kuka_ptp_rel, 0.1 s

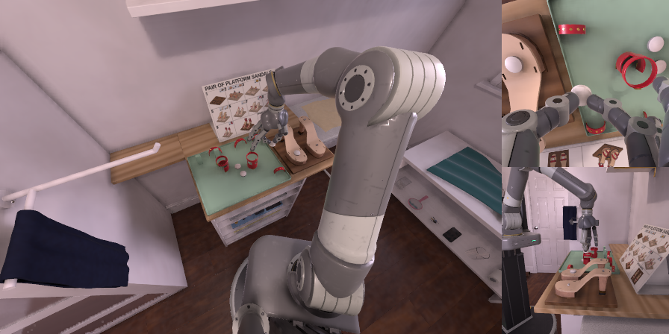R joints 1 29 23 97 -31 67 -101, 597 160 148, 0 0 -100, -32 95 0, 9, tips 0 -20 175, 30 94 176, 0 12 177, -30 98 175. Torso joints 814. Camera 11 167 757, 56 9 -82, 15 -99 0

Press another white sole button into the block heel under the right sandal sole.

PTP_REL {A1 0.30, A2 3.11, A3 -0.74, A4 -5.67, A5 -1.38, A6 3.10, A7 -2.95}
GRIP(0.0)
